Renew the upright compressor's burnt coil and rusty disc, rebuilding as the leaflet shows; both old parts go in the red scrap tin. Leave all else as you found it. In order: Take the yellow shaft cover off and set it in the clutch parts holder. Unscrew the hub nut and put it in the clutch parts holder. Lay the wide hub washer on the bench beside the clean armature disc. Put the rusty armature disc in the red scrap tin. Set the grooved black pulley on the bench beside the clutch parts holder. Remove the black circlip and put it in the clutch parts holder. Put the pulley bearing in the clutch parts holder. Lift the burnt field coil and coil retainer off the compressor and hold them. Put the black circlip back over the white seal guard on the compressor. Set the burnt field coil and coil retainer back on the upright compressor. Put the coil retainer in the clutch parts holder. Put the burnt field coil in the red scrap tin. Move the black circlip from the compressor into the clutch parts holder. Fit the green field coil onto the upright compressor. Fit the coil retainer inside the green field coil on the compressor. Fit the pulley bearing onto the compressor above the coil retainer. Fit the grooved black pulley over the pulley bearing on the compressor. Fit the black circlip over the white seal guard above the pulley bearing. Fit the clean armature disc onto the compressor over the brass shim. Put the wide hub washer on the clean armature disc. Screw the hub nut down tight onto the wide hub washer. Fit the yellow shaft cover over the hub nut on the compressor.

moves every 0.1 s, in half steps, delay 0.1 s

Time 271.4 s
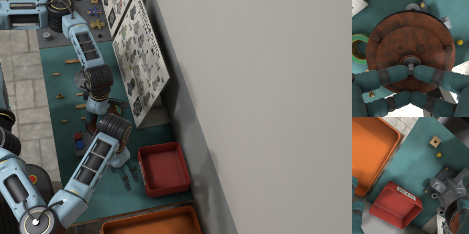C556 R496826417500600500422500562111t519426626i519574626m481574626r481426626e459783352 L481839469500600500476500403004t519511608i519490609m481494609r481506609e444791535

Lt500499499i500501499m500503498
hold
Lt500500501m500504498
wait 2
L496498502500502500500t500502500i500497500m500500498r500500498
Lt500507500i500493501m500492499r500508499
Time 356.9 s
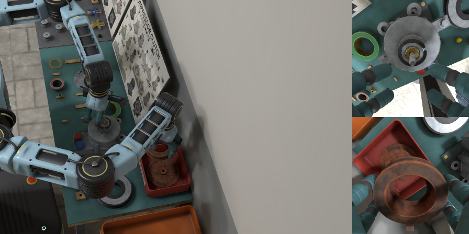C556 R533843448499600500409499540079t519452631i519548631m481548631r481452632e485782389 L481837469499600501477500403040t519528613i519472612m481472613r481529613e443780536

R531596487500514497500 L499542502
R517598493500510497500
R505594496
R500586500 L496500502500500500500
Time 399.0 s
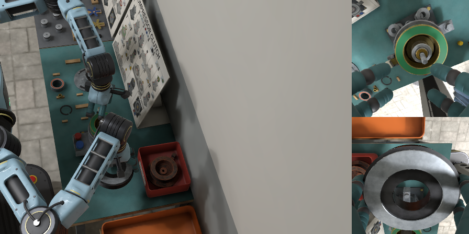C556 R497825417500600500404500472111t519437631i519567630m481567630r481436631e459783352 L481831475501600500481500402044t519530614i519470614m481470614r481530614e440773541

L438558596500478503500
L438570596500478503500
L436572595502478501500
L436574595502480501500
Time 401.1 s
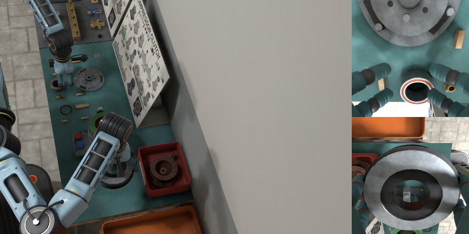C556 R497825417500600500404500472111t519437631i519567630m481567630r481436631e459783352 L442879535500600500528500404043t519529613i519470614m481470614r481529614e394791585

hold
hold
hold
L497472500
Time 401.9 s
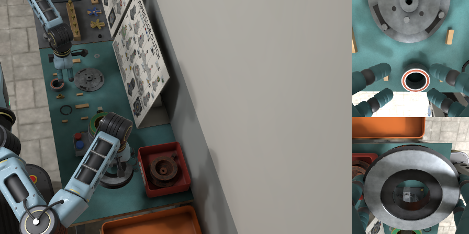C556 R497825417500600500404500472111t519437631i519567630m481567630r481436631e459783352 L443869535500600500528500404043t519529613i519470614m481470614r481529614e391788586

hold
Ri501443502m501439500r501553501
Ri501443502m501439500r501553501
Ri501443502m501439500r501553501
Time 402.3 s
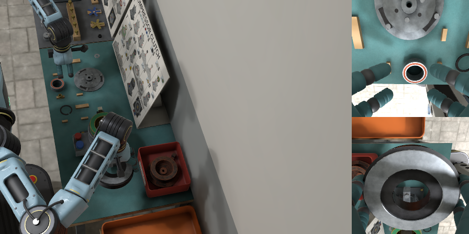C556 R497825417500600500404500472111t519437631i519567630m481567630r481436631e459783352 L443865535500600500528500404043t519529613i519470614m481470614r481529614e390787586

Ri501443502m501439500r501553501 L494502498
Rt499540504i501443502m501439500r501553501 L484524491
Ri501443502m501439500r501553501 L471550485
Ri501443502m501439500r501553501 L463570479e518522495
Ri501443502m501439500r501553501 L463570479
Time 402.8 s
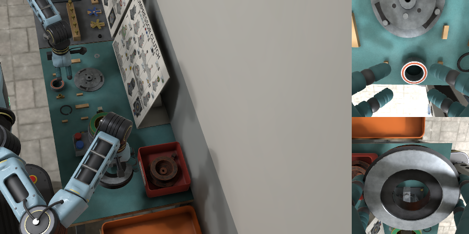C556 R497825417500600500404500472111t519437631i519567630m481567630r481436631e459783352 L441869534500600500528500404043t519529613i519470614m481470614r481529614e391788586

Ri501443502m501439500r501553501 L474550484
Ri501443502m501439500r501552501 L484524491
Ri501443502m501439500r501552501
Ri501443502m501439500r501552501
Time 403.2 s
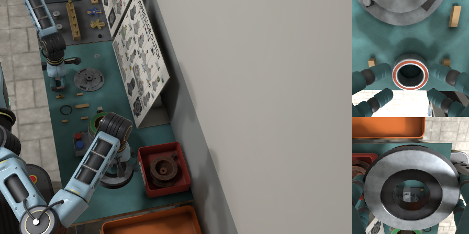C556 R497825417500600500404500472111t519437631i519567630m481567630r481436631e459784352 L436879531500600500528500404043t519529613i519470614m481470614r481529614e393791585

Ri501443502m501439500r501552501
Ri501443502m501439500r501552501 L496502502t500497497i500503497m500503497r500497497
Ri501443502m501439500r501552501 L498514503
Ri501443502m501439500r501552501 L498524503i500503497m500503497r500497497
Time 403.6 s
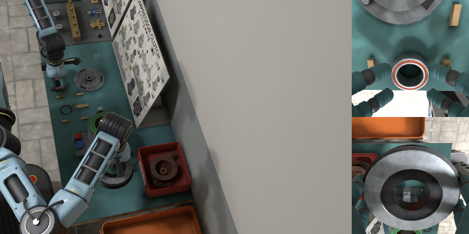C556 R497825417500600500404500472111t519437631i519567630m481567630r481436631e459784352 L436880531500600500528500404038t519527611i519472612m481473612r481527612e393792585

Ri501443502m501439500r501552501 L498522503t500497498i500503498m500503498r500497498
Ri501443502m501439500r501552501 L497512500t500496499i500503498m500503498r500497498
Ri501443502m501439500r501552501 Lt500496499i500504499m500504499r500496499
Ri501443502m501439500r501552501 L497500500500498500500t500501500r500501500
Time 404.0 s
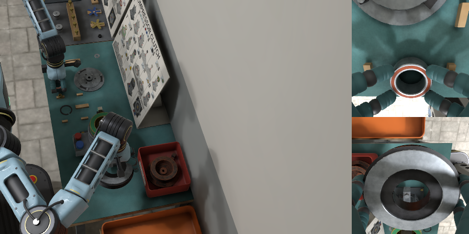C556 R497825417500600500404500472111t519437631i519567630m481567630r481436631e459784352 L436883531500600500528500404033t519524610i519475610m481475610r481525610e394793585

Ri501443502m501439500r501552501 Lt500501500i500500499
Ri501443502m501439500r502552501 L496500502500500500500t500496498i500504498m500504498r500495498
Ri501443502m501439500r502552501 Lm500503498
Ri502443502m501439500r502552501 L497500500i500504498
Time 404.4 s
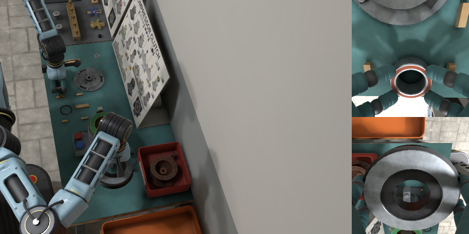C556 R497825417500600500404500472111t519437631i519567630m481567630r481436631e459784352 L436883531500600500528500404030t519524609i519477609m481477609r481524609e394793585

Ri502443502m501439500r502552501 Lt500495498i500504498m500504498r500495498
Ri502443502m502439500r502552501 Li500505498m500505497
Ri502443502m502439500r502552501 Lt500495497i500506497m500506496r500495497
Ri502443502m502439500r502552501 Li500507497m500507496r500494497
Ri502443502m502439500r502552501
Ri502443502m502439500r502552501 Lt500493497i500508496m500508496r500492496
Ri502443502m502439500r502552501 L496498502
Ri502443502m502439500r502552501 L496492502t500493496i500509495m500510495r500491495
Ri502443502m502439500r502552501 L497468500t500492496i500510495m500510494r500490495
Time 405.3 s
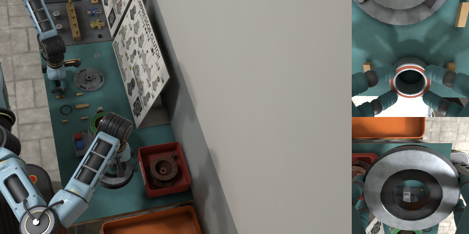C556 R497825417500600500404500472111t519437631i519567630m481567630r481436631e459784352 L436882531500600500528500404030t519523609i519477609m481477609r481523609e394793585

Ri502443502m502439500r502552501 L498440499t500492495i500511494m500511493r500490494
Ri502443502m502439500r502552501 L504418491500502500500i500512493m500512493r500489494
Ri502443502m502439500r502552501 L513406482500504500500t500491495
Ri502443502m502439500r502552501 L527406461500510500500i500513492m500513492r500488493e540458489
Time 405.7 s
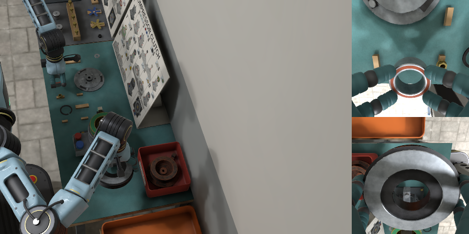C556 R497825417500600500404500472111t519437631i519567630m481567630r481436631e459784352 L437870530500600500527500404030t519522609i519477609m481477609r481523609e392789586

Ri502443502m502439500r502552501 L543412442500514500500t500490494m500514491r500487492e569458478
Ri502443502m502439500r502552501 L554418426500518500500i500514491e594456463
Rt499540503i502443501m502439500r502552501 L560422417500520500500i500515491m500515491r500486492e598456454
Ri502443501m502439500r502552501 L562422414500520500500t500489494i500516490m500516490r500486491
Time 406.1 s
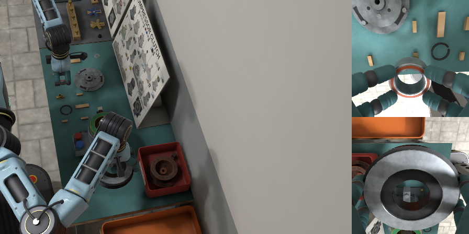C556 R497825417500600500404500472111t519437631i519567630m481567630r481436631e459784352 L445857520500600500519500402030t519522609i519477609m481477609r481523609e401783583

Ri502443502m502439500r502552501 L562424414498520499500
Ri502443502m502439500r502552501 L562424414498520499500t500488493i500517489m500517489r500484490
Ri502443502m502439500r502552501 L562426414498520499500
Ri502443502m502439500r502552501 L561426413498520499500t500488492i500518488m500518487r500483489
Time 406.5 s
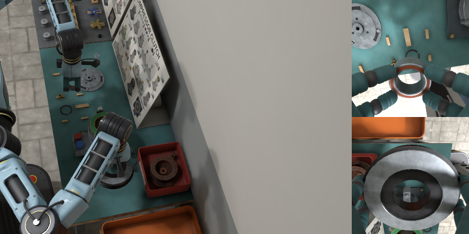C556 R497825417500600500404500472111t519437631i519567630m481567630r481436631e459784352 L457844505500600501507501400030t519522609i519477609m481477609r481523609e418776572

Ri502443502m502439500r502552501 L561426413498520499500
Ri502443502m502439500r502552501 L562424414498520499500t500487491i500519486m500519486r500482487
Ri502443502m502439500r502552501 L562424414498520499500
Ri502443502m502439500r502552501 L562426414498522499500t500486491i500520485m500520485r500481487
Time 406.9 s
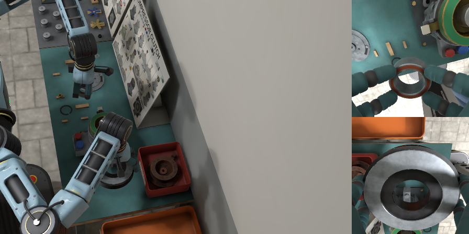C556 R497825417500600500404500472111t519437631i519567630m481567630r481436631e459784352 L469831490499600501495501400030t519522609i519477609m481477609r481523609e430771558

Ri502443502m502439500r502552501 L562432414498522499500
Ri502443502m502439500r502552501 L560448417500520497500t500485490i500521484m500521484r500480486
Ri502443502m502439500r502552501 L555472424498518496500
Ri502443502m502439500r502552501 L543512442498514496500t500485489i500522482m500522482r500479484
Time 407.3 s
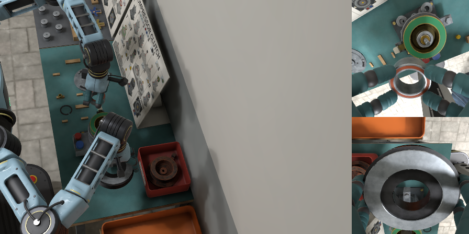C556 R497825417500600500404500472111t519437631i519567630m481567630r481436631e459784352 L480820475499600501482500402030t519522609i519477609m481477609r481523609e439768541

Ri502443502m502439500r502552501 L528550463500510497500e518522454
Ri502443502m502439500r502552501 L514576483t500484488i500523481m500523481r500478483
Ri502443502m502439500r502552501 L503586495
Ri502443502m502439500r502552501 L498578503t500483488i500524480m500524480r500477482
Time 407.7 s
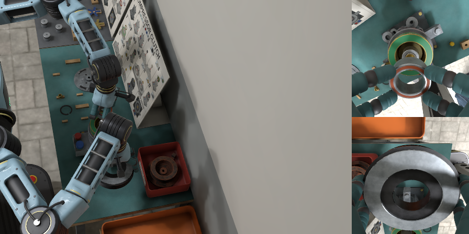C556 R497825417500600500404500472111t519437631i519567630m481567630r481436631e459783352 L486828467499600501476500403029t519522609i519477609m481477609r481523609e442771531

Ri502443502m502439500r502552501 L497564505
Ri502443502m502439500r502552501 L497540505
Ri502443502m502439500r502552501
Ri502443502m502439500r502552501
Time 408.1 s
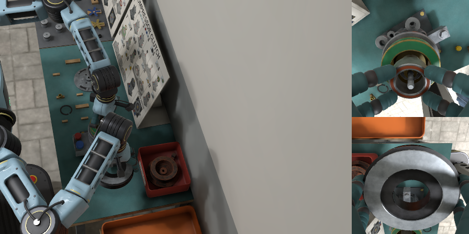C556 R497825417500600500404500472111t519437631i519567630m481567630r481436631e459783352 L486839468499600501476500403029t518522609i519477609m481477609r481523609e444776531

Ri502443502m502439500r502552501
Ri502443502m502439500r502552501
Ri502443502m502439500r502552501
Ri502443502m502439500r502552501
Ri502443502m502439500r502552501
Ri502443501m502439500r502552501 L493496503
Ri502443501m502439500r502552501
Ri502443502m502439500r502551501
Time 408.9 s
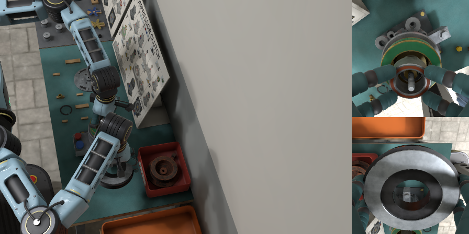C556 R497825417500600500404500472111t519437631i519567630m481567630r481436631e459783352 L486839468500600500476500403029t518522609i519477609m481477609r481523609e443776531

Ri502443502m502439500r502551501 L496498502
Ri502443501m502439500r502551501
Ri502443501m502439500r502551501
Ri502443501m502439500r502551501
Ri502443501m502438499r502551501 L496498499
Ri502443501m502438499r502551501 L497504498
Ri502443501m502438499r502551501 L496512499
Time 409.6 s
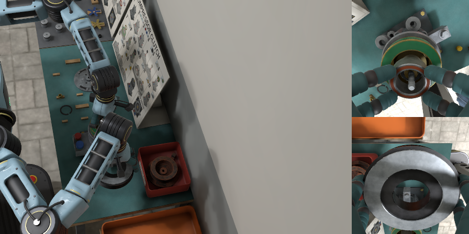C556 R497825417500600500404500472111t519437631i519567630m481567630r481436631e459783352 L486840468500600500476500403029t518522609i519477609m481477609r481523609e444777531

Ri502443501m502439499r502551501 L496520499
Ri502443501m502438499r502551501 L496522502
Ri502443501m502438499r502551501 L496524502
Ri502443501m502438499r502551501 L496524502
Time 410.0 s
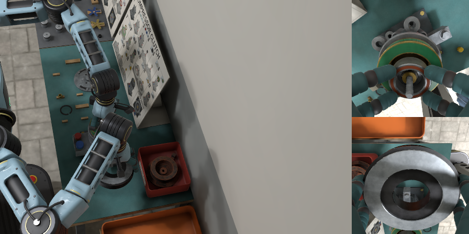C556 R497825417500600500404500472111t519437631i519567630m481567630r481436631e459783352 L486843467500600500476500403029t518522609i519477609m481477609r481523609e444779531

Ri502443501m502438499r502551501 L494520501
Ri502443501m502438499r502551501
Ri502443501m502438499r502551501
Ri502443501m502438499r502551501
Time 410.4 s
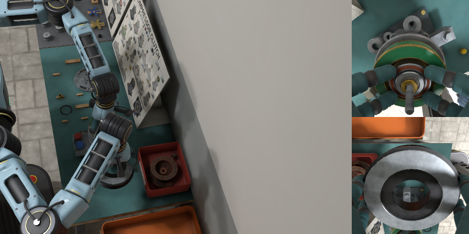C556 R497825417500600500404500472111t519437631i519567630m481567630r481436631e459783352 L486847467500600500476500403029t518522609i519477609m481477609r481523609e444780531

Ri502443501m502438499r502551501
Ri502443501m502438499r502551501
Ri502443501m502438499r502551501 L496500502t500491495i500514491m500514491r500487492
Ri502443501m502438499r502551501 Lt500499500i500499500m500499500r500499500
Ri502443501m502438499r502551501 Lt500502500i500498500m500498500r500502500
Ri502443501m502438499r502551501 Lt500503501i500497501m500497501r500503501
Ri502443501m502438499r502551501 L496484502t500504502i500497502m500497502r500504502
Ri502443501m502438499r502551501 L495456504
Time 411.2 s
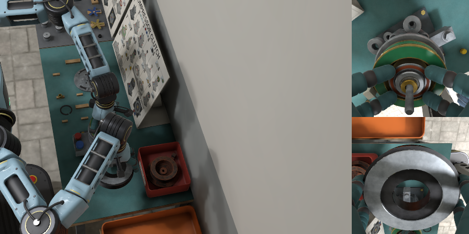C556 R497825417500600500404500472111t519437631i519567630m481567630r481436631e459783352 L486847467500600500476500403032t518523609i519476609m481476609r481523609e444780531

R495490507i502443501m502438499r502551501 L488430511500496500500
R493486517i502443501m502438499r502551501 L475414519500492503500
R489478536i502443501m502438499r502551501 L457426534501486506500
R484468562i502443501m502438499r502551501 L441454549501482508500
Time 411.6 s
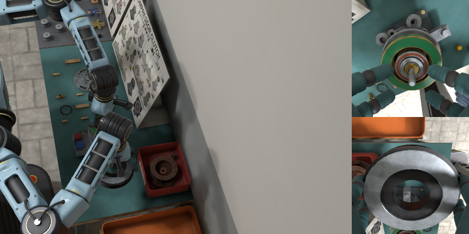C556 R497824418500600500404500472111t519437631i519567630m481567630r481436631e459783353 L484837469500600500478500402037t518526611i519474611m481473611r481526611e443775533

R479460586i502443501m502438499r502551501 L430496561500476510500
R476454605i502443501m502438499r503551501 L424536567502474511500
R475452617i502443501m502438499r503551501 L423568566501474513500
R473454620i502443501m502438499r503551501e562452590 L425586562501474513500e477528562
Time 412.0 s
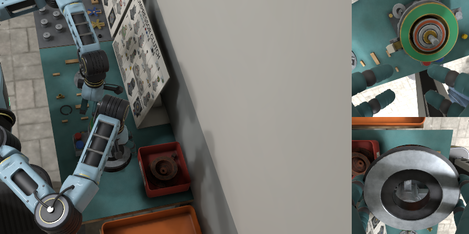C556 R494819431500600500404500472111t519437631i519567630m481567630r481436631e468778361 L474834478495600500491500400037t518526611i519474611m481473611r481526611e439773545

R473462620i502443501m502438499r503551501e555452597 L427594559501476513500
R472472617t498540503i502443501m502438499r503551501 L431596557500476510500
R474488607i502443501m502438499r503551501 L432596555500478510500
R476510593i503443501m502438499r503551501 L433598554500478510500
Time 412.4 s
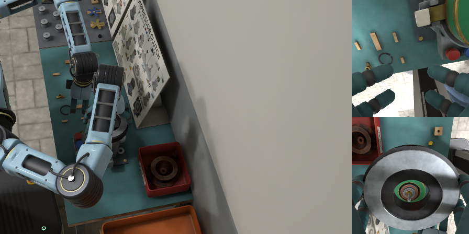C556 R490813452500600499404499472111t519437631i519567630m481567630r481436631e478770378 L461850488489599499506500400037t518526611i519474611m481473611r481526611e434778555

R481534572i502443501m502438499r503551501 L435598555499478509500
R487556550i502443501m502438499r503551501 L436600553499478509500
R492570529i502443501m502438499r503551501 L441602549499480509500
R495576514i502443501m502438499r503551501 L446608543499482509500
